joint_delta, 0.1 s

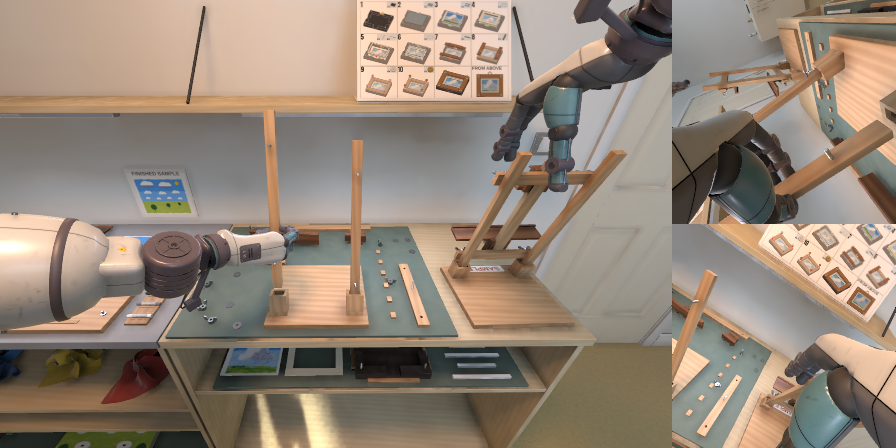R joints 109 61 -45 117 -105 104 -133, 640 -306 1310, 0 0 -100, 100 0 0, 119, tips 21 -14 152, 30 130 154, 6 130 155. L joints 129 61 -120 122 -18 -23 27, 772 150 1094, 97 0 -23, 1 100 3, 18, tips 21 -39 153, 33 -77 154, 9 -77 154. Torso joints 460. Base. Head 0 30. Camera 217 0 1443, 87 0 -50, 0 -100 0

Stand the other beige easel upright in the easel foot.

Rm500500500 L496501502500497500501485t501467487i498513496m498518492 B500500500
